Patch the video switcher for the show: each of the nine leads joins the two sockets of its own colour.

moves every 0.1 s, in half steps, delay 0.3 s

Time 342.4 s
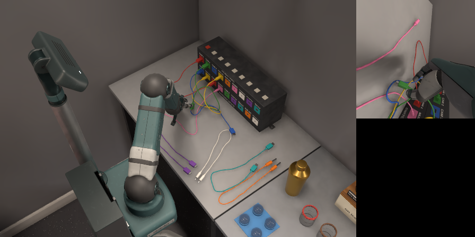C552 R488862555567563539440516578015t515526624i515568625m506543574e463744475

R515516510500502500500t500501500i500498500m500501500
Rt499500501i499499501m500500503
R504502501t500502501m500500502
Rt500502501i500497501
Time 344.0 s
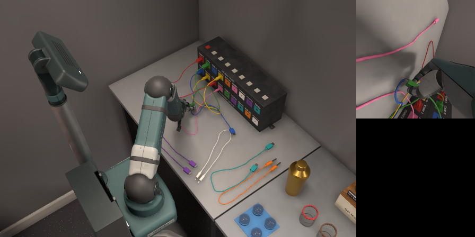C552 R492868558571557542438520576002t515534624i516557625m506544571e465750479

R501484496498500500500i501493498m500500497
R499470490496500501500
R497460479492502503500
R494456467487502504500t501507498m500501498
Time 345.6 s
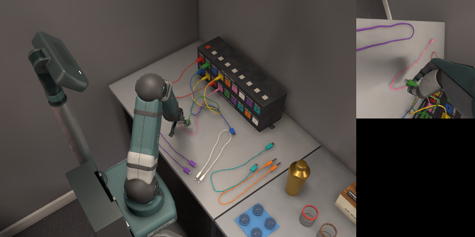C552 R486858523563576514441535573002t515534624i516558626m506545565e462727459

R467530457490496503500
R472526466492496503500
R484520482
R497518496498502502500
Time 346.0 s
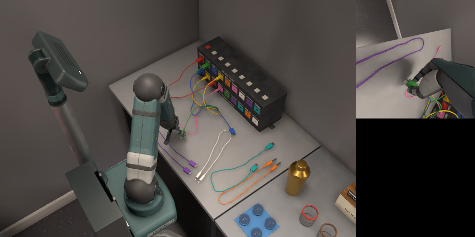C552 R478864510560580508439539569002t515534624i516558626m506545565e460727459

R504516502
R505516505
R503514504
R502510502
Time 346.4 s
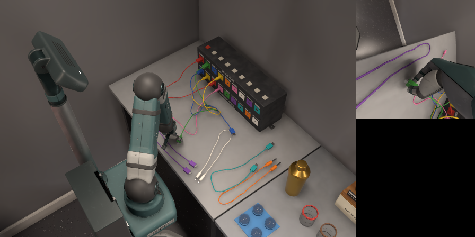C552 R477868508559581506438540568002t515534624i516558626m506545565e460729462

hold
hold
hold
R500500500t504507498i501494498
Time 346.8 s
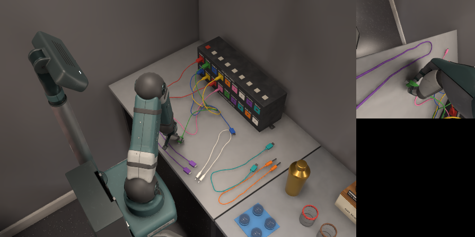C552 R477870509559581506439540568002t514534624i516557625m506545565e461731464

hold
hold
hold
R500500500
hold
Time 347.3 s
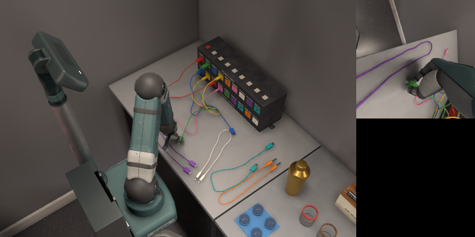C552 R477870509559581506439540568003t515533624i516557625m506545565e461730464

hold
hold
Rt502506499i500497499
R500502498t500502500i500499500
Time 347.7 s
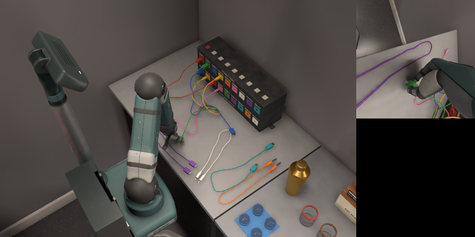C552 R477870509559581506439540568003t515533624i516557625m506545565e460730464

R500504498t500499500i500501500
Rt500497500i500503500
Rt501495500i500507500m500500501
Rt501489500i499514500m500498504
Rt501491500i499516500m500499503
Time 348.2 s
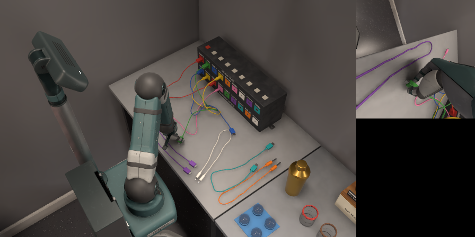C552 R477871509559581506439540568005t514532625i516558625m506545565e461731464

Rt500495500i499517500m500498505
Rt500500499i499515501m500498504
Rt500501500i499514501m500499504
R500502500500500500500t500501500i499513502
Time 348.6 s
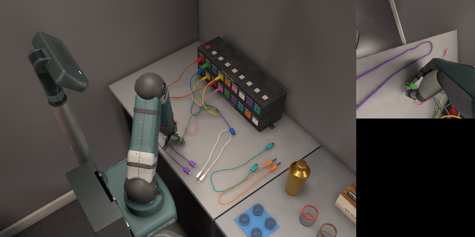C552 R477870509559581506439540568017t515522625i516565624m506544568e461730464

Ri499514502m500501502
R500500502
R502496502i499513502m500501502
R502490502
R502480500
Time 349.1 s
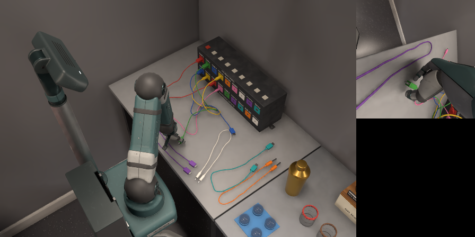C552 R477870509559581506439540568018t515523625i515570624m506543573e460730463

R502476500i500503501
R500482500i501492500
Ri501489500
hold
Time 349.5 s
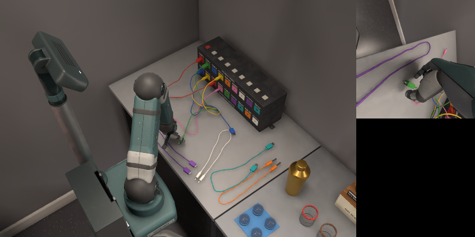C552 R477867509559581506439540568024t515523625i514582626m506543574e460727460

R502500500
hold
Rt500499500i500500499
R500486500500504502500t500497500i500502500
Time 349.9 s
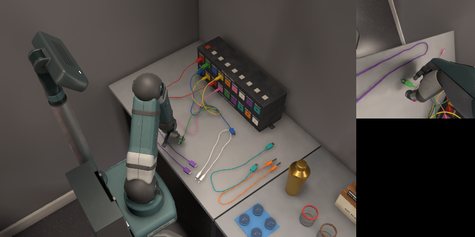C552 R477865509559581506439540568020t515523625i515572626m506543574e460727460

R502464500497510506500
R505460505488532517500t500498500
R509474509478562531500
R510486513471584537500
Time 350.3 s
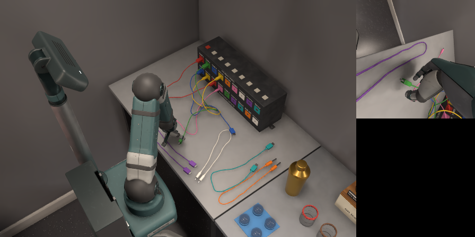C552 R477862509557582503440539570022t515521625i516573626m506544574e459724457

R512488514467590534500
R513490512466592528500
R513492508467594522500
R515492506466596516500
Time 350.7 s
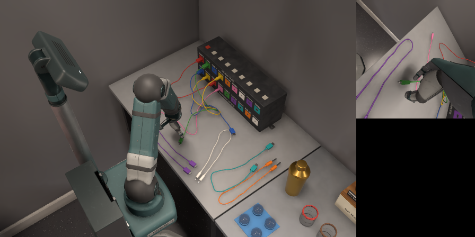C552 R478858510526589462475544586023t515520625i516573626m506544574e462725457

R515492506462594511500
R514494504461592507500
R512498502460592501500
R510504501458590495500
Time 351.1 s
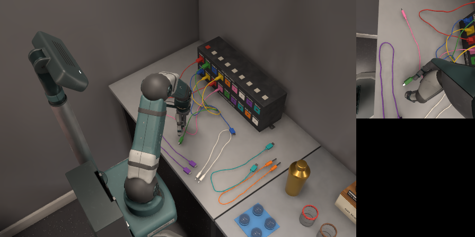C552 R479855510478575438526566571023t515520625i516573626m506544574e467732464

R508510499455586490500
R506516499451584486500
R506518499450580479500
R504518501449576475500
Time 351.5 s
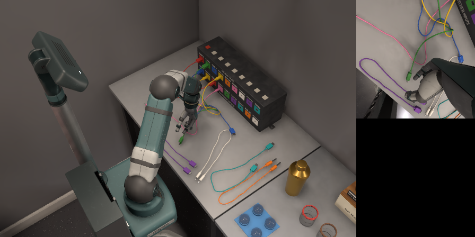C552 R480855511439558446559579517023t515520625i516573626m506544574e473741470

R502516500446572469500
R502516500444568465500
R502516500443562460500
R500516500441554458500
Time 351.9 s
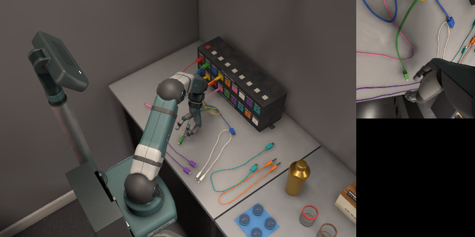C552 R481859511423554465564561452023t515520625i516573626m506544574e477754477

R500518502441548456500
R500526502456534464500
R500536500478516481500
R498532500
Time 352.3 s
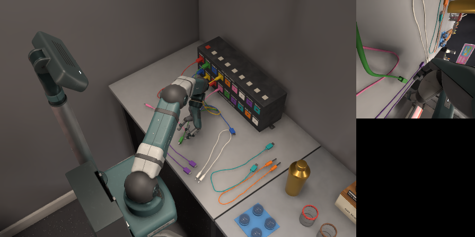C552 R482863512429564472546512412023t515520625i516573626m506544574e478770484

R492516503500498500500
R485504506500496500500
R479500509500494500500
R479500509502494500500
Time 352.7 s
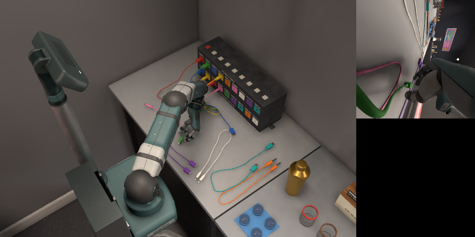C552 R481869512432567469541500409023t515520625i516573626m506544574e477778486

R479498509502494500500
R481498508500494500500
R485500506
R492496503500498500500
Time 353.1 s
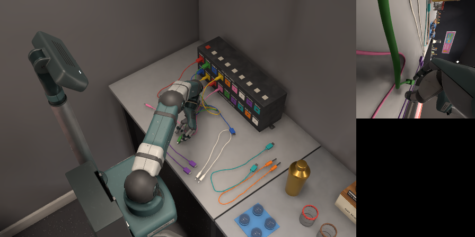C552 R476869514434567467545500411023t515520625i516573626m506544574e474778487

R498490502
R500490500
hold
hold
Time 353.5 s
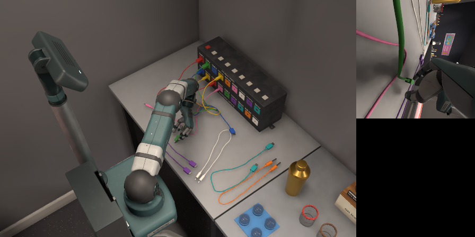C552 R474868515435567465547500412023t515520625i516573626m506544574e472778488

R500500500
R493500505500498502500
R484500512500494502500
R487504510500496500500
R493508507
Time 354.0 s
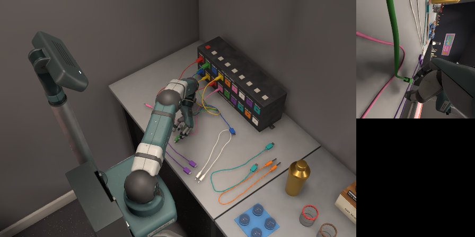C552 R474867515435567465547500412023t515520625i516573626m506544574e471778488

R496506503500498500500
R493502505i500499499
R487502506500496500500
R485502508500496500500i500498499
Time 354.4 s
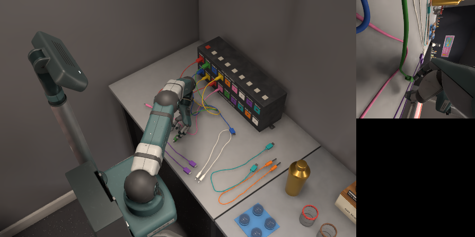C552 R472868517436567463549500413024t515520625i515575626m506544574e470780489

R483504508500496500500i500498500
R483506508502496500500i500497500
R487508506502496500500
R494508503
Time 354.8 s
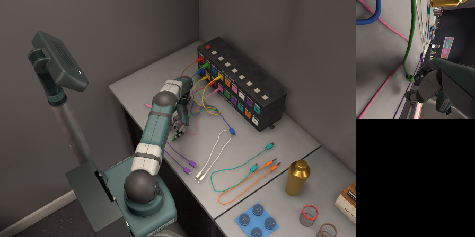C552 R469868519437567461552499414024t515520625i515574625m506544574e467782489

R502502500i502496500
R509494495i502495500
R526492485502506500500i502494500
R539492479500510500500
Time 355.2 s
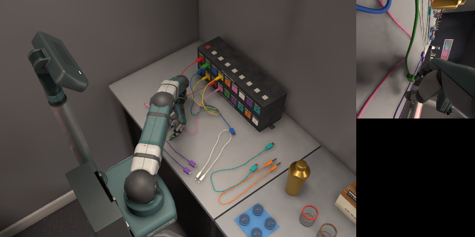C552 R466868520438567460554499416024t515520625i514576625m506544574e465783490

R530494484500508500500i500499500
Ri500502500
Ri499503500
hold
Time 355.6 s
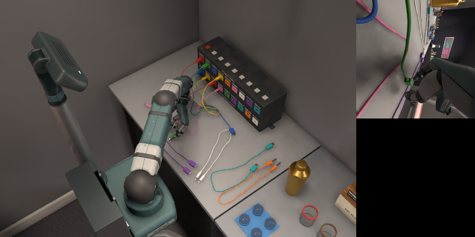C552 R472867517436567463549500413022t515520625i516570625m506544574e470779488

R496500503500498500500
R473496521502494498500
R449494536503488494500
R458500527
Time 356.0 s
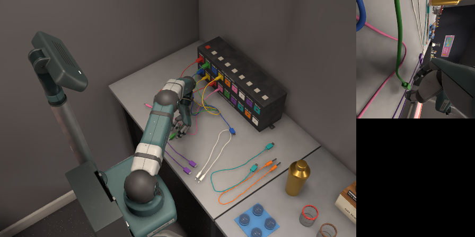C552 R472867517436567463549500413023t515520625i515573625m506544574e470779488

R485508510502496498500
R502508500502500500500
R502504500
R498502504500500500500
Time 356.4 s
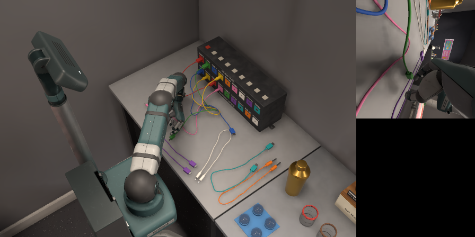C552 R464867522440569460554499416023t515520625i515573625m506544574e464782490

R493504505500498500500
R491504505
R491502505500498500500
R495504505
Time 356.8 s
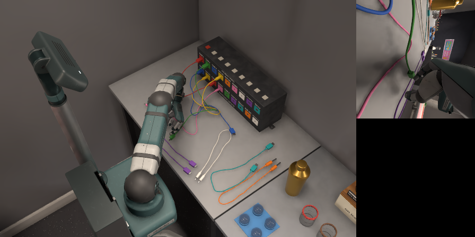C552 R464868523440570461555500416023t515520625i515573625m506544574e463783490

R498504502
R502496498
R507488495
R516488486500504500500
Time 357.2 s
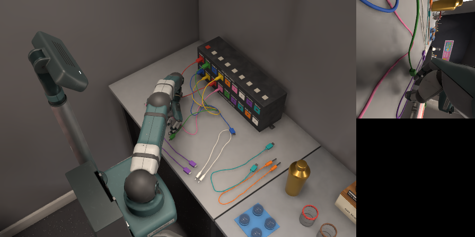C552 R462869524441570460556500417023t515520625i515573625m506544574e462785491

R525490479500506500500
R518496484
R507498495500502500500
hold
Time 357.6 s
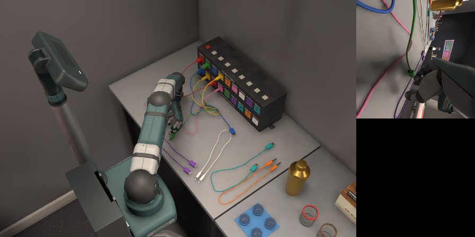C552 R465867522440570461554500416023t515520625i515573625m506544574e465780490

hold
R502504500500500502500
R504508501498500504500
R504508501
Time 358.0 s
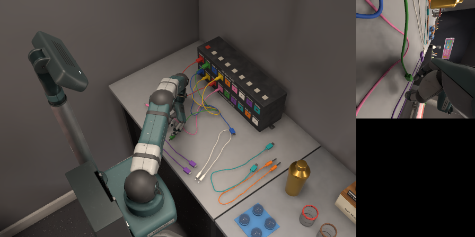C552 R466866521439570462553500415023t515520625i515573625m506544574e465779490

R504504499
R507504495
R509504493500502500500i501500500
R511506491500504500500
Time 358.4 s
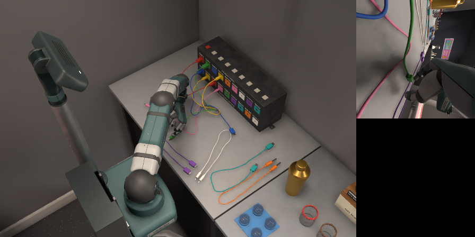C552 R467867521438568461553500415023t515520625i514573625m506544574e466782490

R511506491
R509506493502502500500
R507506495502502500500
R509498493i501498501
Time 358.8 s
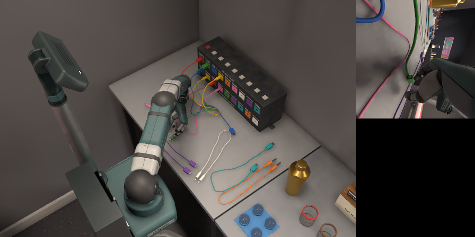C552 R469868519437568462551499414024t515520625i515575625m506544574e468781489

R509490491500502500500
R509488489500502500500
R507492491500502500500i500499500
R504494497i499500499
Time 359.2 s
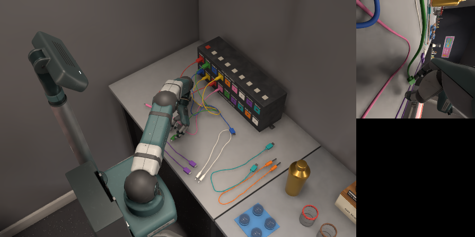C552 R471868518437568463550500413023t515520625i516574626m506544574e469779489

R500498498
hold
hold
hold
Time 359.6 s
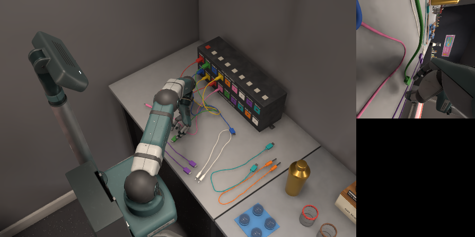C552 R472866517436568464549500413023t515520625i515573626m506544574e470777488

hold
R504502488498500504500t500503500i500498500
R507508479495498509500i500497500
R507516479494498511500t501507499i501494499m500500497
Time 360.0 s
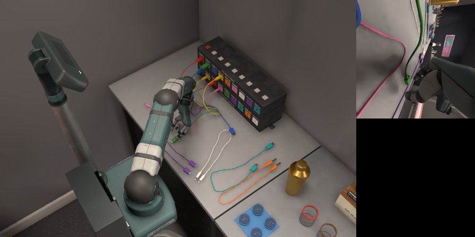C552 R472867516436568464549500413023t515520625i515573625m506544574e470777488

R506524483495500507500t500502500i500499500m499500500
R503524490498500504500t500505499i500495499m500500499
R501518496t499498500i499501500m500500502
R500510500
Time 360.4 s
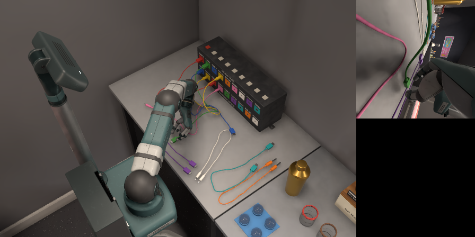C552 R473869513432563462549500413017t516525624i516569625m506543573e472780488

Ri500502501
hold
Rt500504500i500497500
Ri500495500
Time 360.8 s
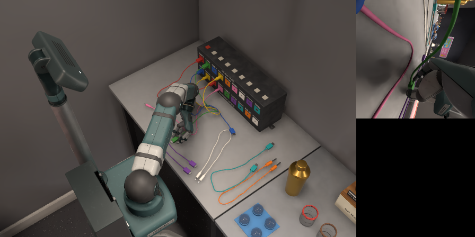C552 R473872512432562461549500413016t515525624i515569625m506543574e472782488

Rt500504500i500495500
Rt500504500i500495500
Ri500495500
Rt500503500i500495500
Rt500503500i500495500
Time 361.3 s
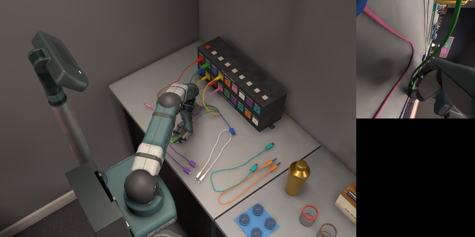C552 R473872512432562461549500413013t515527624i515566625m506543574e472782488

Rt500501500i500498499
Rt500505499i501495498m500500498
Rt500506498i501494498m500500497
Rt500507498i501493498
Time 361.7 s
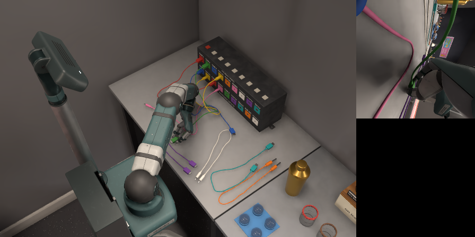C552 R473872512432562461549500413008t515529624i515562626m506543574e472782488

Rm500500497
Rm500500497
Rt501506499m500500497
Rm500500497
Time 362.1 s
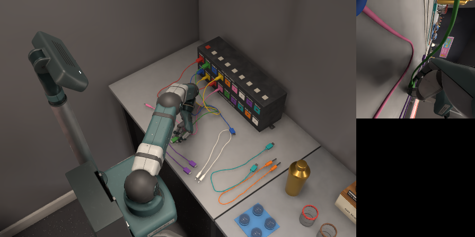C552 R473872512432562461549500413007t515530624i516561625m506544572e472782488

Rt501508498i501492498m500500497
Rt501514496i502487496m500500497
R500496500t502517495i503484495m500500497
R500478500m500500497
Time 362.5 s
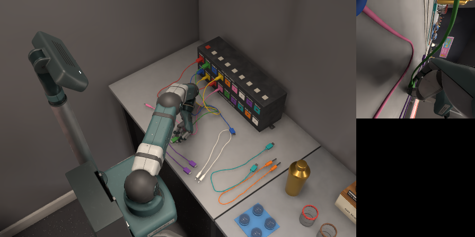C552 R473872512432562461549500413007t515530624i515561625m506544568e472782488

R502460498503498504500t501517495
R517456496525488521500i502483494m500501498
R534460490547478538500
R546466488561466546500
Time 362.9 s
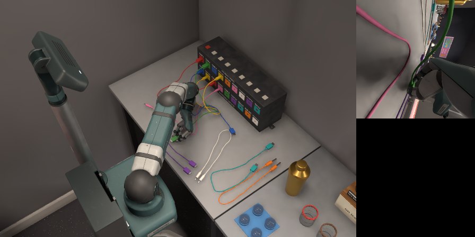C552 R473868512431561461550501413006t515531624i516561626m506544564e472778487

R548472488567456545500
R546474490568446539500
R543474492567440531500
R543472493566434523500
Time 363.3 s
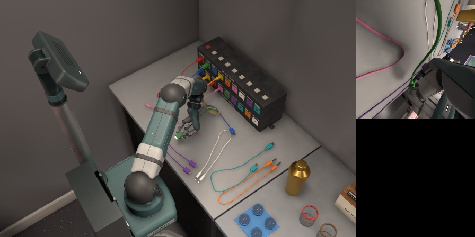C552 R480861510422554467559544432006t515531624i515561625m507545563e477763482

R541472495563428514500
R538472503562424504500
R537472513559422494500
R534470520557422483500
